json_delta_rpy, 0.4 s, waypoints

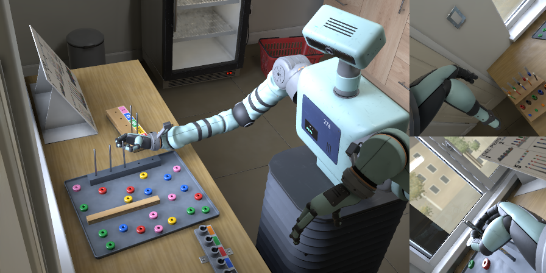R 609 -330 120, 76 64 14, 65 -76 0, 0, tips 15 28 91, 16 45 92, 5 36 62. L 404 389 426, 0 0 -100, -100 0 0, 81, tips 13 10 103, 18 -89 104, 3 -90 105. Base. Camera 889 870 1137, -34 -71 -62, -92 39 6

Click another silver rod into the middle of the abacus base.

{"right": {"position": {"x": 0.1, "y": 0.0, "z": 0.0}, "thumb": {"thumb_x": -0.1, "thumb_y": 6.1, "thumb_z": -2.7}, "index": {"index_x": 1.2, "index_y": -6.4, "index_z": -4.0}, "middle": {"middle_x": 0.0, "middle_y": 0.0, "middle_z": -2.0}}, "left": {"position": {"x": -0.1, "y": -0.1, "z": 0.0}}}
